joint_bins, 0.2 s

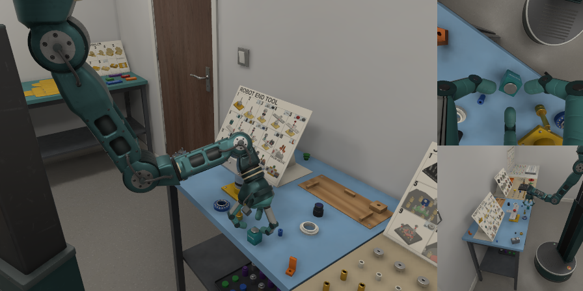R joints 42 15 90 -36 -87 -116, 341 -324 903, 0 0 -100, 33 94 0, 46, tips 0 -31 137, 27 16 136, -27 16 136. Torso joints 789. Base. Camera -353 -639 1529, 76 47 -44, 52 -85 -2

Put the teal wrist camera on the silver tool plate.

128 127 118 129 139 132 79 128 128 128 128 128 128 128 128 128 128 128 128 128
